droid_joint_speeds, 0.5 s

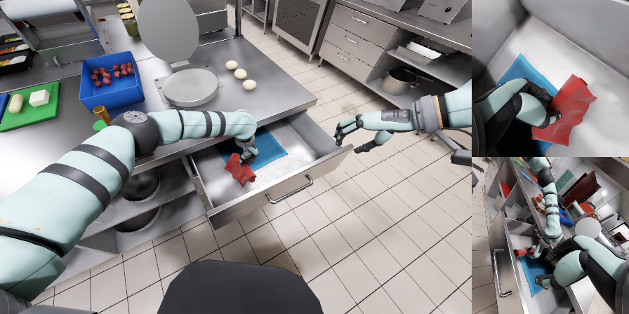R joints 86 97 -79 122 -62 44 127, 435 -219 999, 6 16 -98, 36 91 18, 30, tips 13 18 105, 17 61 105, 3 61 106. L joints 85 20 -92 59 108 -68 17, 530 25 736, -26 42 -87, -46 74 49, 2, tips 13 -31 103, 18 -46 105, 3 -46 104. Torso joints 213. Base. Head 6 46. Camera 157 6 1323, 57 7 -82, 10 -100 -2

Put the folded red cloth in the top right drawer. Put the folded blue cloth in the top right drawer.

[0.00, 0.00, 0.00, 0.00, 0.00, 0.00, 0.00, 0.63, 0.000, 0.000, 0.000, 0.000, 0.000, 0.000, 0.000, 0.000, 0.000, -0.04, -0.16, 0.08, -0.27, -0.02, 0.08, -0.17, 1.00, 0.000, 0.000, 0.000, 0.000, 0.000, 0.000, 0.000, 0.000, 0.000, 0.000, 0.000, 0.000, 0.000, 0.00, 0.00]
